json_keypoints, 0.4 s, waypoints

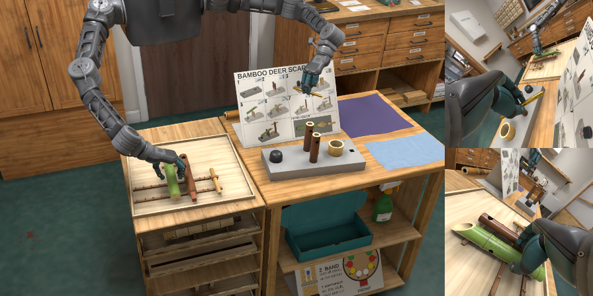R 652 -173 790, 1 13 -99, 13 98 13, 44, tips 15 18 124, 21 76 125, 4 77 125, -12 77 121. L 569 405 960, 11 -16 -98, -54 82 -19, 5, tips 14 -37 124, 24 -56 126, 6 -57 126, -10 -42 56. Base. Camera 1867 -437 1786, -76 29 -58, 36 93 -2
{"right": {"points": [650.6, -188.7, 909.0, 647.8, -204.5, 785.9, 656.4, -142.0, 794.1], "thumb": [15.1, 17.7, 124.2], "index": [20.9, 76.0, 125.3], "middle": [3.7, 76.6, 125.1], "ring": [-12.4, 76.9, 121.4]}, "left": {"points": [556.3, 423.9, 1077.8, 562.5, 415.4, 957.6, 575.7, 395.0, 962.3], "thumb": [14.5, -36.7, 124.5], "index": [23.7, -56.2, 125.8], "middle": [6.1, -56.8, 125.6], "ring": [-10.0, -42.2, 56.0]}, "base": [0.0, 0.0, 0.000]}

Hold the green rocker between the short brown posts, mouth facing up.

{"right": {"points": [650.1, -188.4, 905.5, 647.6, -205.3, 782.5, 656.3, -142.4, 790.3], "thumb": [15.3, 17.1, 124.2], "index": [20.9, 76.2, 125.3], "middle": [3.7, 76.8, 125.1], "ring": [-12.5, 76.8, 121.4]}, "left": {"points": [556.3, 423.9, 1078.3, 563.7, 413.4, 958.5, 574.5, 397.0, 962.3], "thumb": [16.6, -51.8, 119.4], "index": [22.5, -48.8, 122.9], "middle": [5.5, -50.1, 122.6], "ring": [-9.9, -41.8, 56.7]}}
